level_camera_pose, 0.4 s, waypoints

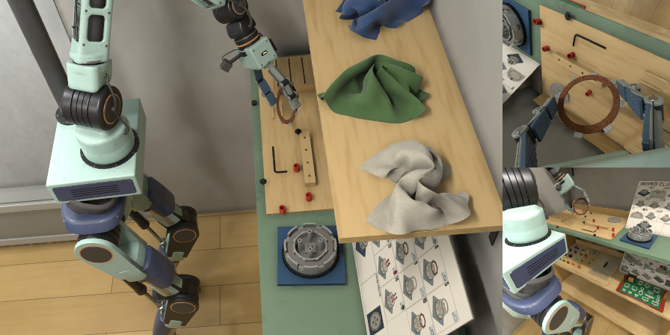R -18 1100 1113, 41 85 -34, -50 52 69, 108. Base. Camera 2109, -7 77 63, 100 9 0
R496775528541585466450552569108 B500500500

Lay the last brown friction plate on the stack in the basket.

R500776491527579445424553539103
